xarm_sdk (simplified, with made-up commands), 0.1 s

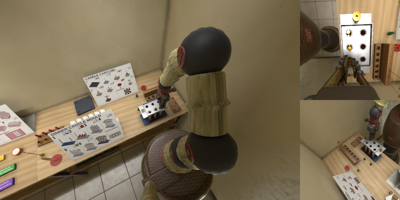R 390 -102 1020, 1 0 -100, 100 0 1, 13. Base. Camera 36 162 1846, 45 -21 -87, -43 -90 0
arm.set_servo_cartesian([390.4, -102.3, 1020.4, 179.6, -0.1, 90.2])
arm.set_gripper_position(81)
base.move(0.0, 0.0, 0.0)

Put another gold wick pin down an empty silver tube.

arm.set_servo_cartesian([391.2, -102.3, 1017.1, 179.6, 0.0, 90.2])
arm.set_gripper_position(50)
